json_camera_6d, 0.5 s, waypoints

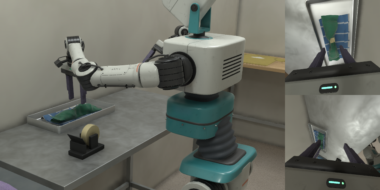R 31 -91 1895, -61 80 1, 74 57 -36, 100. L -290 16 1793, -1 89 46, -82 -27 50, 62. Base. Camera 1446, 3 -96 -28
{"right": {"position": [0.031, -0.091, 1.895], "rotation": [0.291, 0.212, 0.933, 0.740, 0.568, -0.360], "gripper": 0.100}, "left": {"position": [-0.290, 0.016, 1.793], "rotation": [-0.571, 0.370, -0.733, -0.821, -0.270, 0.503], "gripper": 0.062}, "base": [0.000, 0.000, 0.000]}

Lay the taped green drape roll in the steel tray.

{"right": {"position": [0.030, -0.090, 1.895], "rotation": [0.294, 0.212, 0.932, 0.741, 0.565, -0.362], "gripper": 0.100}, "left": {"position": [-0.289, 0.012, 1.789], "rotation": [-0.570, 0.371, -0.733, -0.821, -0.269, 0.503], "gripper": 0.062}, "base": [-0.001, 0.000, 0.000]}
